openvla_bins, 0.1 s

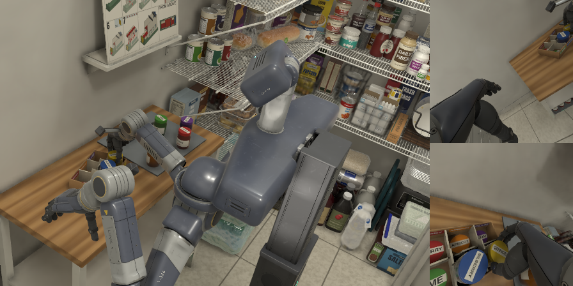R -353 40 1599, -19 81 55, -45 -57 69, 45, tips 15 15 124, 24 75 125, 6 75 125, -10 42 56, -22 41 51. L -335 198 1091, -18 81 56, 85 41 -32, 96, tips 15 12 123, 21 -106 124, 4 -106 125, -13 -107 122, -28 -104 102. Base. Camera 1070, 18 -81 -56

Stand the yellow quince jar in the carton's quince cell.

128 128 128 128 128 128 130 128 127 128 128 129 128 128 129 128 128 128 128 128 128 128 128 128 128 128 128 128 255 128 128 128 128 128 128 128 128 128 128 128 128 128 128 128 128 128 128
